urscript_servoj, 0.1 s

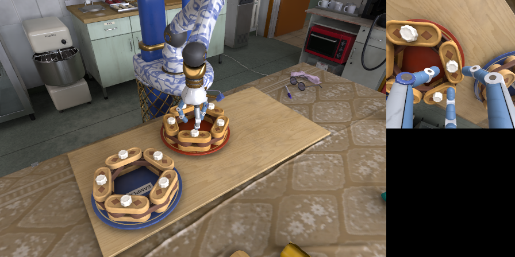R joints -12 43 -53 97 39 60 29, 498 -206 156, 0 0 -100, 12 -99 0, 50, tips 0 -33 147, 28 16 147, -28 17 147. Torso joints 512. Base. Camera 1100 -638 706, -64 45 -62, 58 81 -1
servoj([-0.2067, 0.7550, -0.9290, 1.6907, 0.6797, 1.0501, 0.5071])
rq_move(165)
set_thumb([0.000, -0.033, 0.147])
set_index([0.028, 0.016, 0.147])
set_middle([-0.028, 0.017, 0.147])
set_torso([0.512])
set_base([0.000, 0.000, 0.0000])

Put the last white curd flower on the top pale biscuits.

servoj([-0.3038, 0.6475, -1.0170, 1.7787, 0.6163, 1.0749, 0.5210])
set_index([0.029, 0.016, 0.146])
set_middle([-0.029, 0.017, 0.147])
